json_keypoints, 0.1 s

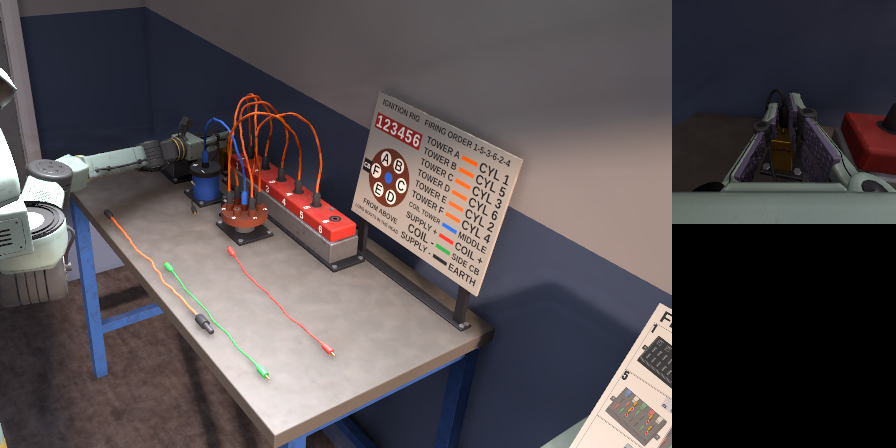R 843 625 109, 96 27 -6, 27 -96 1, 12. Base. Camera 126 -1114 909, 47 73 -50, 86 -51 7
{"arm": {"points": [728.0, 592.9, 115.6, 839.1, 640.3, 108.7, 847.6, 609.7, 109.0]}, "base": [0.0, 0.0, 0.000]}

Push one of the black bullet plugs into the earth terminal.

{"arm": {"points": [727.5, 591.8, 107.9, 840.1, 634.0, 101.8, 845.7, 614.3, 101.9]}}
